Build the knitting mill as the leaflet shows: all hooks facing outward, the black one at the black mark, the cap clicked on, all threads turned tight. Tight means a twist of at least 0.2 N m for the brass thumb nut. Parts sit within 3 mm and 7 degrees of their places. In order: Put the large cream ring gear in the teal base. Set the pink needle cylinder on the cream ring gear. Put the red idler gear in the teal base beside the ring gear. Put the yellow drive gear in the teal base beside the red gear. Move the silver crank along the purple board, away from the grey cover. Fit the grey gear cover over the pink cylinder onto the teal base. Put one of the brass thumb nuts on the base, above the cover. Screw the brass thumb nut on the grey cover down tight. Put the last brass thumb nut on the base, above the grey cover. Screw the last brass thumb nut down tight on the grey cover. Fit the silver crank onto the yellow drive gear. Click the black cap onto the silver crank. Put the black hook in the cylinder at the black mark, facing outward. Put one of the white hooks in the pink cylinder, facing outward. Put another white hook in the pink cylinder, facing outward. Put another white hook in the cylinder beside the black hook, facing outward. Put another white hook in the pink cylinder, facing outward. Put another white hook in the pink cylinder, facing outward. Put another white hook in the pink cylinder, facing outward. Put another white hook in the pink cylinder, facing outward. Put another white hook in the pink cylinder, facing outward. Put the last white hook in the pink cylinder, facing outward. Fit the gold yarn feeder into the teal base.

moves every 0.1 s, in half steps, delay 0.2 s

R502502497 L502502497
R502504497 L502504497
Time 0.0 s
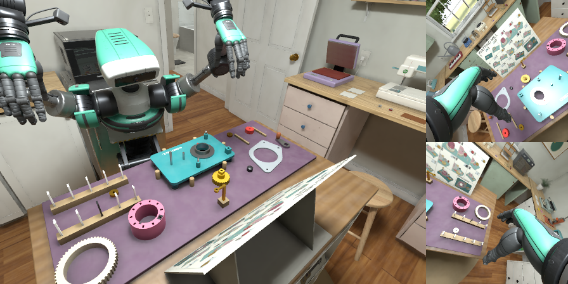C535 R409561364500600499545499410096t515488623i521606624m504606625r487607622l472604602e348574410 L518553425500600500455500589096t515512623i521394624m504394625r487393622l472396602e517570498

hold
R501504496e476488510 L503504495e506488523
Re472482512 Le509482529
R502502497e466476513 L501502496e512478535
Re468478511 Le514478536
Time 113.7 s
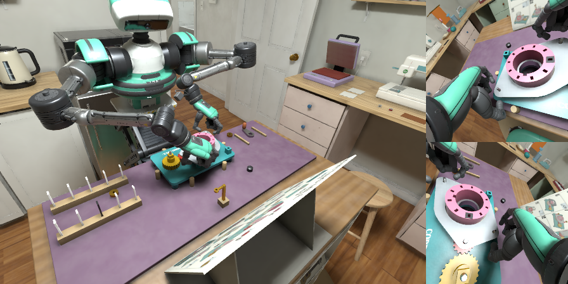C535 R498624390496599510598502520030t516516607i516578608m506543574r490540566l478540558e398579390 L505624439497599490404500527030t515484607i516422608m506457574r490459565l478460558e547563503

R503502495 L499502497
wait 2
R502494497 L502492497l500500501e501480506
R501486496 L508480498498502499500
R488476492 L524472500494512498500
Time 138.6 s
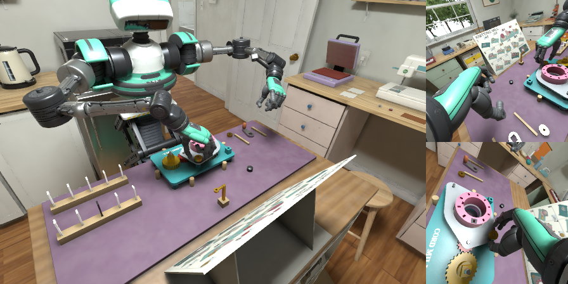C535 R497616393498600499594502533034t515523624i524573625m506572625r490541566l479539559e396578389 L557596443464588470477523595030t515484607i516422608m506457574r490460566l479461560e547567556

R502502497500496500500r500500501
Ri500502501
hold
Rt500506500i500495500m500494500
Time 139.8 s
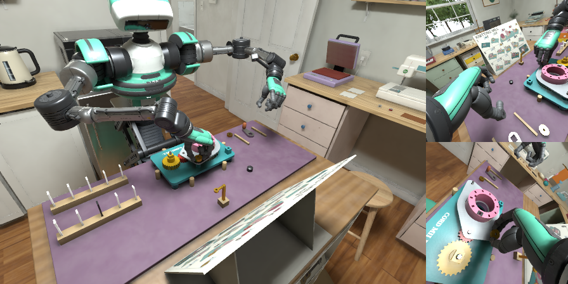C535 R497618393498600500584502555018t516531624i524564624m506566624r490540564l479539557e401580390 L557596443464588470477523595030t515484607i516422608m506457574r490460566l479461560e547567556

Rt501520493i499492498m500490497r500500497l500500498
Rt501519494i499493498r500500497l500500498
R505502496500506500500t502523491i499491497m499489495l500500498
R506502495500534500500t502525490i498489497m499487495r500501498l500501498e454478493
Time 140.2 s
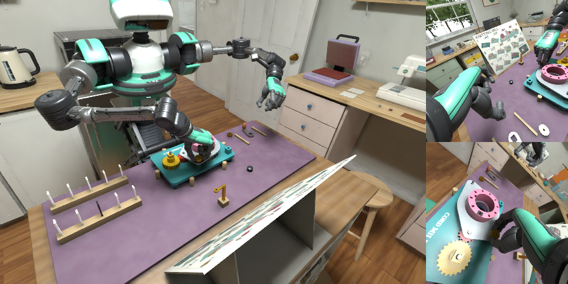C535 R497618393498600500584502555018t516531624i524563624m506565625r490540561l479540555e401580390 L557596443464588470477523595030t515484607i516422608m506457574r490460566l479461560e547567556

R505502493500566500500
R505502493500584500500m500489496r499501498l500501499
R505502493500582500500i498489496r499501499l500501499
R505502493500554500500
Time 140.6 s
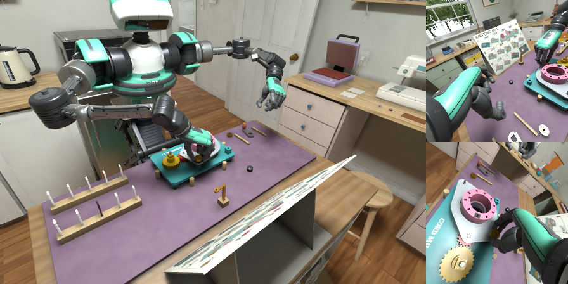C535 R497618393497600500593503536017t516532624i524564625m505564624r491540558l479541552e397578389 L557596443464588470477523595030t515484607i516422608m506457574r490460566l479461560e547567555

R505502493500524500500
Rt501525490r500502499
hold
hold
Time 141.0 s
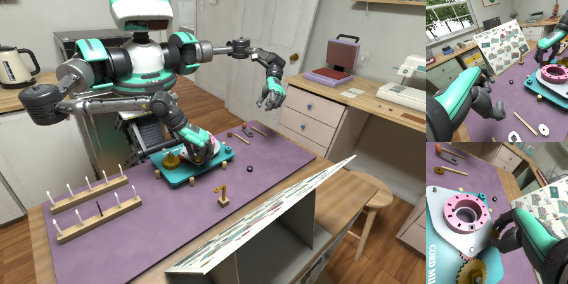C535 R497618393498600500600502497017t516531624i524563625m505564625r490541557l478542551e393576389 L557596443464588470477523595030t515484607i516422608m506457574r490460566l479461560e547567556

R503502492500534500500
R503502492500568500500
R502502494499588502500
R502502494499584502500
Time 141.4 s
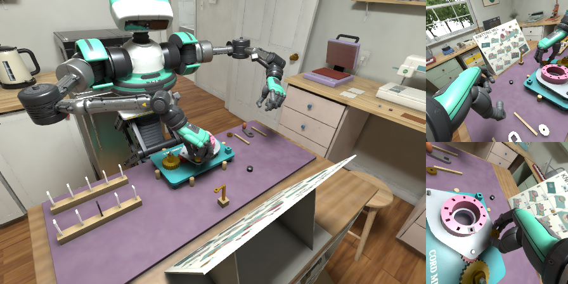C535 R497618393498600501599502483017t515532624i524563625m505564625r490543556l478542551e392576389 L557596443464588470477523595030t515484607i516422608m506457574r490460566l479461560e547567556

R501502491497556501500t503521492i498491497m500490496
Rt504523491i498490497m500488495
R500502490500506500500t505525491i498490497
hold
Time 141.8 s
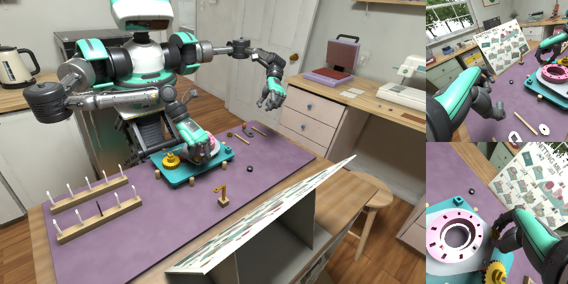C535 R497618393498600500580501441017t513532623i524563624m506565625r490543556l478542551e396574389 L558596443464588470477523595030t515484607i516422608m506457574r490460566l479461560e547567556

Rt506525491
R501502491499518502500e498482499
R500502493501546503500e519480501
R500502493501570503500t506525490i497489496
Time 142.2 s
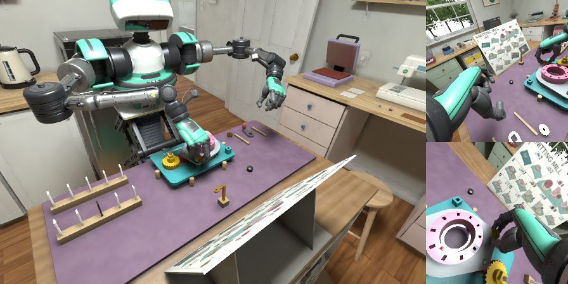C535 R497618393499600501580501439017t513532624i524563625m506565625r490543556l478542551e396574389 L557596443464588470477523595030t515484607i516422608m506457574r490460566l479461560e547567556

R500504493499580502500
R498504492499566502500
R498502492499538502500
Rt510525490
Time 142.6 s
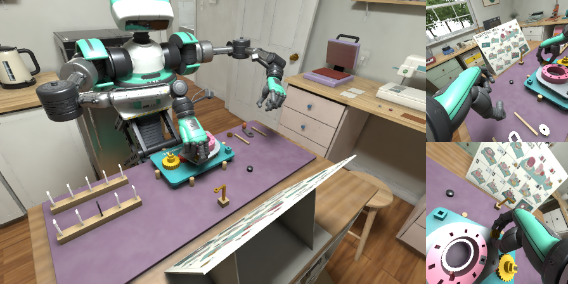C535 R497618393499600501545501411017t511532623i524563625m506565625r490543556l478542551e404573390 L558596443464588470477523595030t515484607i516422608m506457574r490460566l479461560e547567556

hold
hold
R501504496501526503500t512525490i497488496
R501502496502550501500e533488508
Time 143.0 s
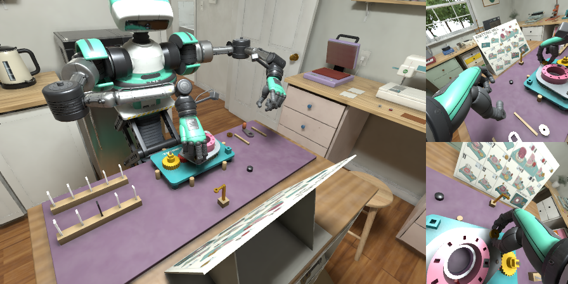C535 R497617393499600500536500407017t511532623i524563625m506564625r490543556l478542551e408573391 L557596443464588470477523595030t515484607i516422608m506457574r490460566l479461560e547567555

R502504497502564501500
R501504498501560503500e541472514
R503504499501540503500t514526489i498487495m500492496
R502502497501518503500
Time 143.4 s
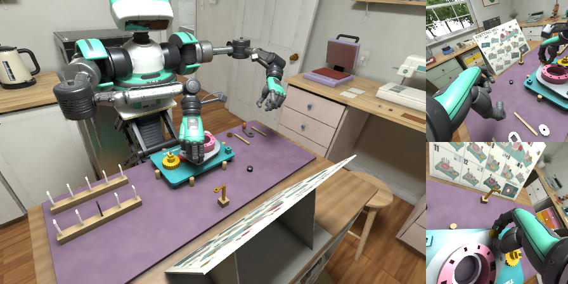C535 R497617393500600501505501400016t510532623i524564625m506562624r490543556l478542551e414573392 L557596443464588470477523595030t515484607i516422608m506457574r490460566l479461560e547567555

hold
R502502497t517525490i496485495m500492497
hold
Rt509513497i498492498m500496499
Rt499500500i501499500m499500500
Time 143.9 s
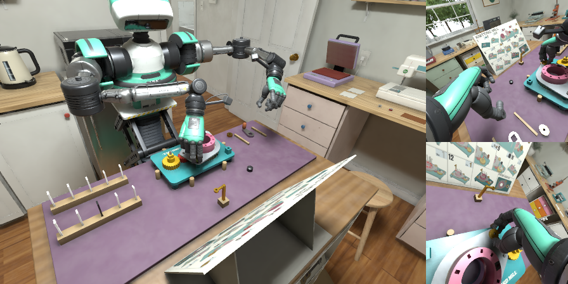C535 R497617393499600501493500400015t509533623i525564625m506562624r490543556l478542551e419571394 L557596443464588470477523595030t515484607i516422608m506457574r490460566l479461560e547567556

Rt498499500i501500500m500503501
R508504498t498499499i501501499m500504500
Rt500499499i500502499m500504500
Rt501498500i500503500m500504500
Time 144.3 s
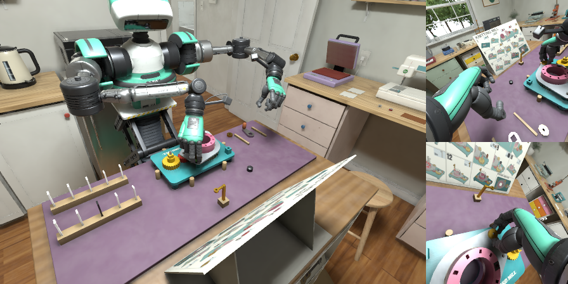C535 R496617393499600501492500400018t509531624i525565625m506561624r490543556l478542551e419571394 L557596443464588470477523595030t515484607i516422608m506457574r490460566l479461560e547567555

Rt504491501i500508501m500508501r500499502l500499501
Rt506489501i499506501r500498506l500498505
Rt505493501i499503500m500506501r500499505l500499504
Rr500499503l500499503
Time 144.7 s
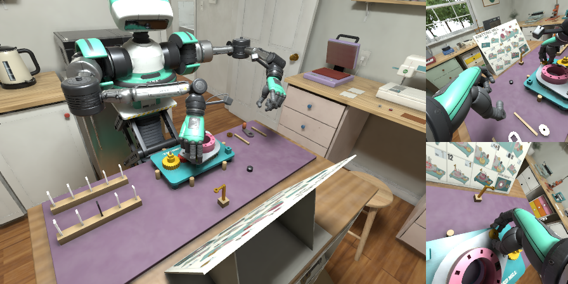C535 R497617393499600501492501400026t509527623i525569625m506567624r490543556l478541551e419571394 L557596443464588470477523595030t515484607i516422608m506457574r490460566l479461560e547567556

R504498498r500500502l500500502e491482496
R504486498t501501500r500500502e491472496
R507470505i500501500r500500502l501500502e496456499
R511456512500496500500t501500500r500500502e498438503
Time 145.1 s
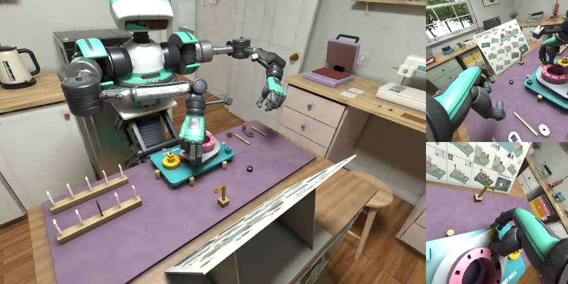C535 R497617393499600501493501400037t514520624i524572625m506573625r490541562l478540556e419570394 L557596443464588470477523595030t515484607i516422608m506457574r490460566l479461560e547567556

R522454532500490500500r500500502l501500502e507422512
R534466560500484500500r500500502e520426521
R547480583500480500500
R554494598502476501500r500499501l500499501
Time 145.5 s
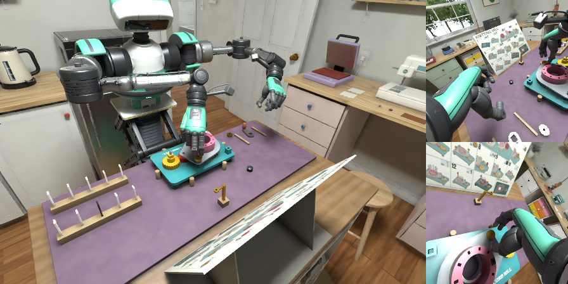C535 R499609396499600500495500400037t515521624i524573625m506573625r490541564l479540558e420560395 L557596443464588470477523595030t515484607i516422608m506457574r490460566l479461560e547567556

R556502602502474501500
R556506602502474501500e555486540
R556518599501474498500e554492542
R553536597501474498500e554500545
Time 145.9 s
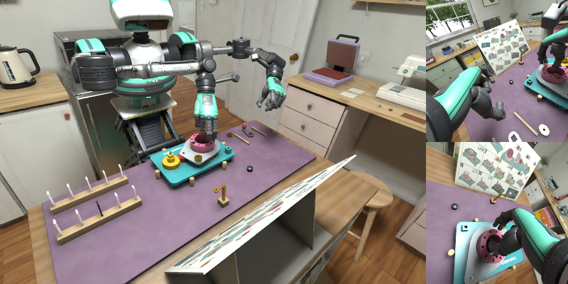C535 R508606415498600500511500401037t515521624i524573625m506573625r490540566l479539559e431556402 L557596443464588470477523595030t515484607i516422608m506457574r490460566l479461560e547567556

R550552593501476498500e554520545
R552556591501476498500e552530545
R549556587503478499500e549544546
R544552581500480500500e545544548
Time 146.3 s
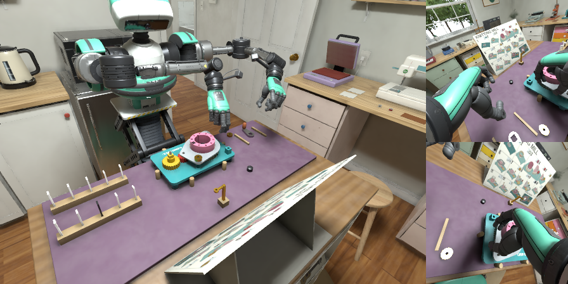C535 R519612434499600500528500404037t515521624i524573625m506573625r490540566l478539560e442558410 L557596443464588470477523595030t515484607i516422608m506457574r490460566l479461560e547567556

R537546566501484498500e535538544
R529544549501486498500e523536533
R518538530e514530522
R508532513e506520509
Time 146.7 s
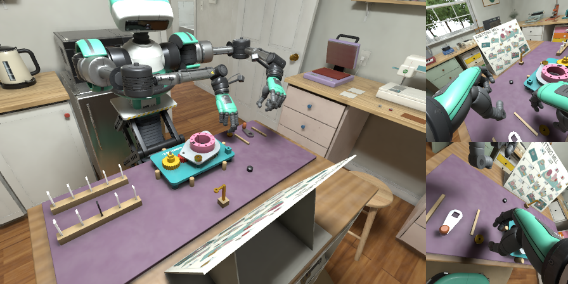C535 R527622451498600500542501409037t515521624i524573625m506573625r490540566l478539560e451568420 L557596443464588470477523595030t515484607i516422608m506457574r490460566l479461560e547567556

R504520501
hold
hold
R503504499
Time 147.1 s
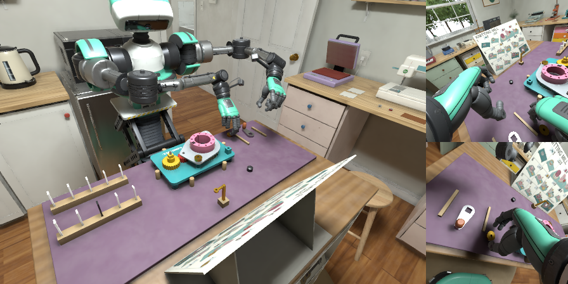C535 R529628455499600500545501411037t515521624i524573625m506573625r490540566l478539560e453574422 L557597443464588470477523595030t515484607i516422608m506457574r490460566l479461560e547567555

hold
hold
hold
hold
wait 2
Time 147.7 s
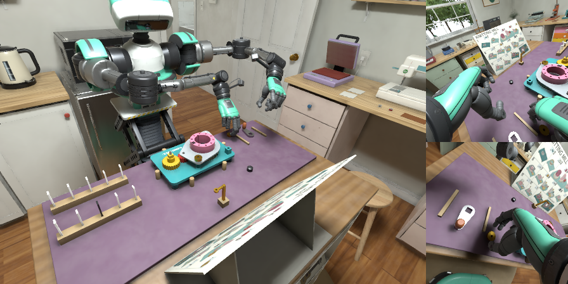C535 R529628455499600500545501411037t515521624i524573625m506573625r490540566l478539560e453574422 L557596443464588470477523595030t515484607i516422608m506457574r490460566l479461560e547567556

hold
R502504501
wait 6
R503508499500498500500t500499500i500501500m500501500
R503514499e501510503
R501522498e501520503
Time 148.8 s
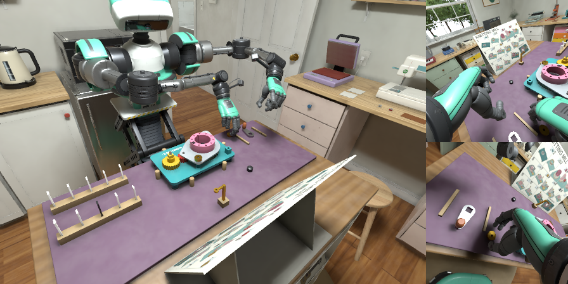C535 R529628455499600500545501411037t515521624i524573625m506573625r490540566l478539560e453574422 L557596443464588470477523595030t515484607i516422608m506457574r490460566l479461560e547567556

R501524498e499520502
R501522498e502512504
R504514498
R503510499
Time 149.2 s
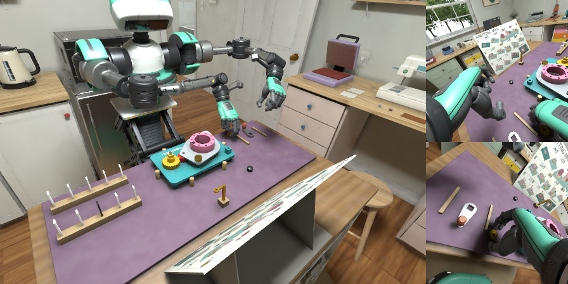C535 R529631455499600500545501411039t515520624i524574625m506574625r490540566l478539560e453578423 L557596443464588470477523595030t515484607i516422608m506457574r490460566l479461560e547567556

hold
hold
hold
Rt500503500i500498500m500498500
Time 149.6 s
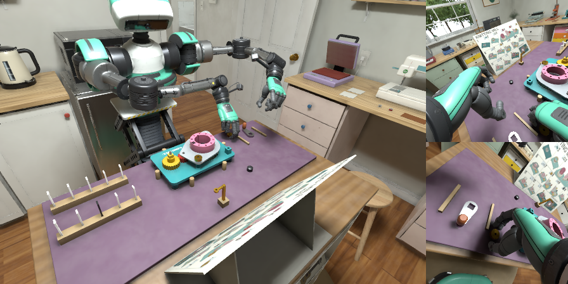C535 R529633455499600500545501411039t515520624i524574625m506574625r490540566l478539560e452579423 L557596443464588470477523595030t515484607i516422608m506457574r490460566l479461560e547567556

Rt500508500i500492500m500492500
Rt500512500i500489500m500489500
Rt500511500i500489500m500489500
Rt500503500i499499500m500499500
Rt501508497i499498499m500497498r500500498l500501498
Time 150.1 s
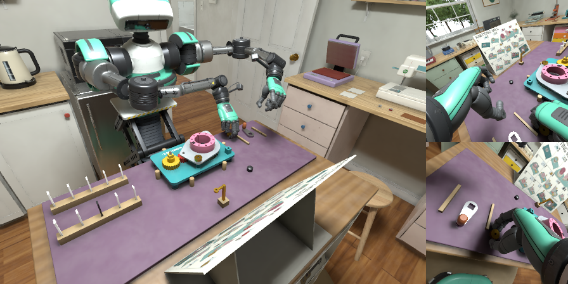C535 R529633455499600500545501411022t515528624i524566625m506565625r490540566l478539560e452579423 L557596443464588470477523595030t515484607i516422608m506457574r490460566l479461560e547567556

Rt502517494i498495498m500493496r500500497l501500497
Rt502519493i499492497m500490496l501501497
Rt501518494i499490497m500489496r500500497l501501497
Rr500500497
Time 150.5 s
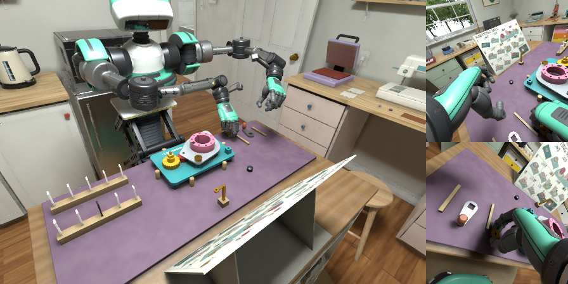C535 R529633455499600500545501411019t516531624i523565625m506565625r490540564l479539557e453579423 L557596443464588470477523595030t515484607i516422608m506457574r490460566l479461560e547567556

Rm499489496l500500498
Rr500500497l500500498
hold
Ri498492498r500501497l500501498
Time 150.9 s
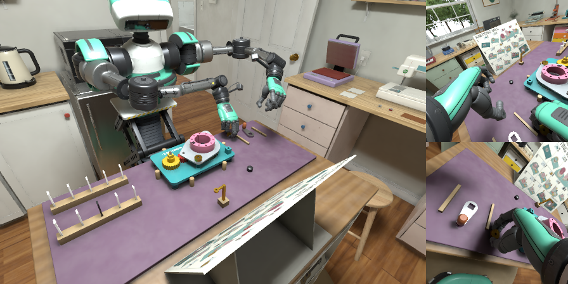C535 R529633455499600500545501411018t515531624i524564625m506565625r490540561l479540555e452579423 L557596443464588470477523595030t515484607i516422608m506457574r490460566l479461560e547567556

R502496497
R501488498499498502500
R498480496499492502500r500501498l500501498
R493478493500478500500
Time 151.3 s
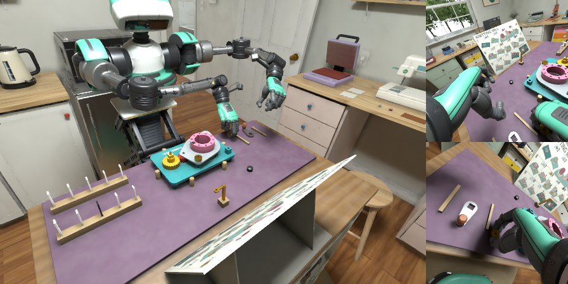C535 R529632455499600500546501411018t516531624i523564625m506565625r490541558l478541552e452579423 L557596443464588470477523595030t515484607i516422608m506457574r490460566l479461560e547567556

R486478485500464500500
R479478481500452500500t500518494r499502499
R474476477500442500500
R471474478503436499500e436472434
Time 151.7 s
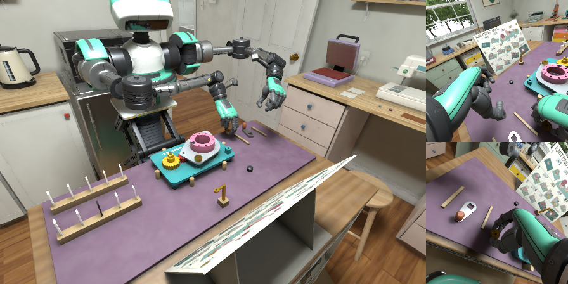C535 R527627453499600499561500420018t516531624i523564625m506565625r490542556l478542551e449576418 L557596443464588470477523595030t515484607i516422608m506457574r490460566l479461560e547567556

R470474477502434501500
R471474475502436501500
R473474476502434501500
R473472476503434499500
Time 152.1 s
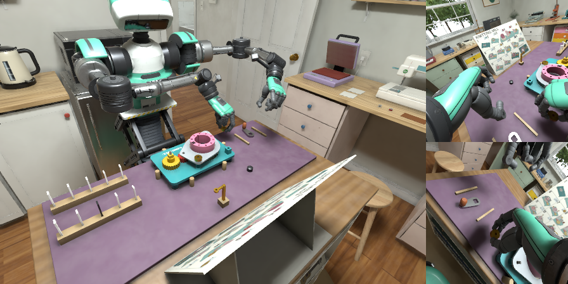C535 R521622449498600499589501454018t515531624i523564625m506565625r490543556l478542551e437573405 L557596443464588470477523595030t515484607i516422608m506457574r490460566l479461560e547567556

R471474475502434501500e434484465
R471474475502434501500e440484471
R473474476502434501500
R474474475502434501500
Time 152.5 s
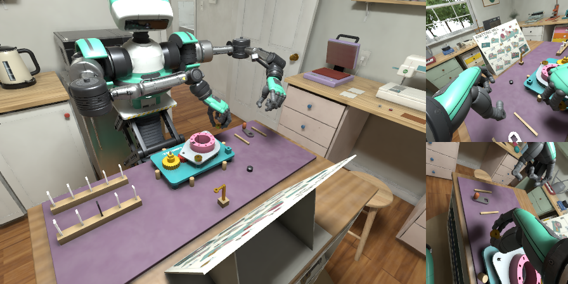C535 R514616445498600499600502498018t515531624i523564625m506565625r490543556l478542551e423572396 L557596443464588470477523595030t515484607i516422608m506457574r490460566l479461560e547567556

R474478475502434501500
R472486474502434501500
R474494475502436501500
R477498477502444501500
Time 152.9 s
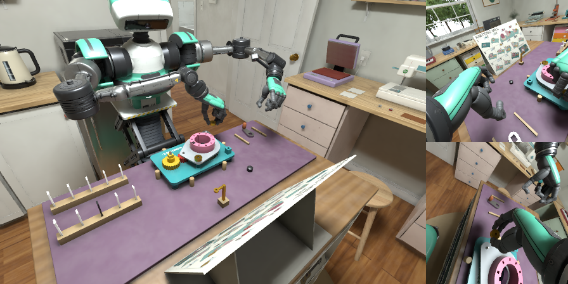C535 R508611441499600499591502542018t515531624i523564625m506565625r490543556l478542551e415573393 L557596443464588470477523595030t515484607i516422608m506457574r490460566l479461560e547567556

R484504481501456503500
R489514488501470503500
R496518492499482502500
R499520494500492500500
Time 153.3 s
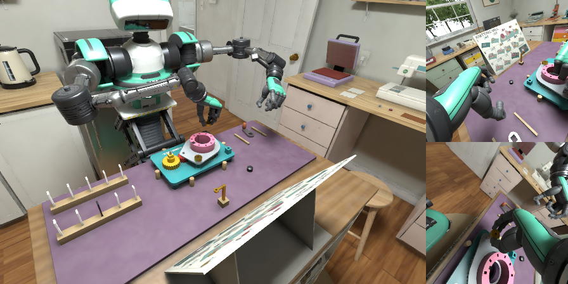C535 R503610437498600499570502572018t515531624i523564625m506565625r490543556l478542551e413577392 L557596443464588470477523595030t515484607i516422608m506457574r490460566l479461560e547567556

R501516496
R502512497e489488495
hold
hold
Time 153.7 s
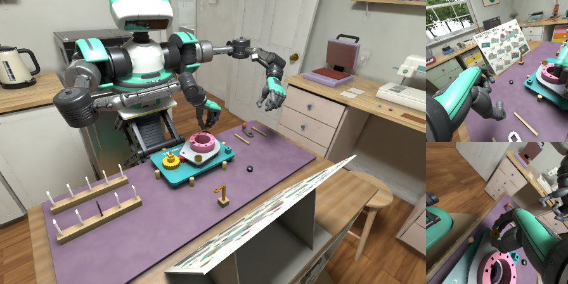C535 R502613436498600499566502575018t515531624i523564625m506565625r490543556l478542551e412579392 L557596443464588470477523595030t515484607i516422608m506457574r490460566l479461560e547567556

hold
Rt500517494i500492497m500489495
hold
R503502495
hold
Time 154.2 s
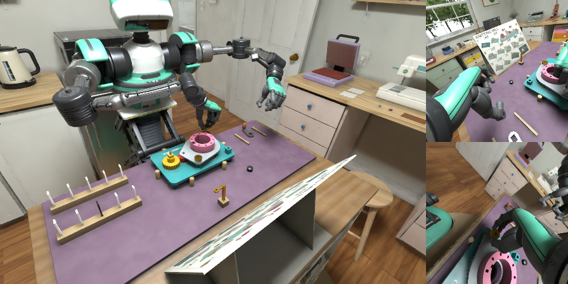C535 R503614436498600499566502575018t515531624i523564625m506565625r490543556l478542551e412578392 L557596443464588470477523595030t515484607i516422608m506457574r490460566l479461560e547567556

hold
hold
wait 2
Rt502518495i499494499
hold
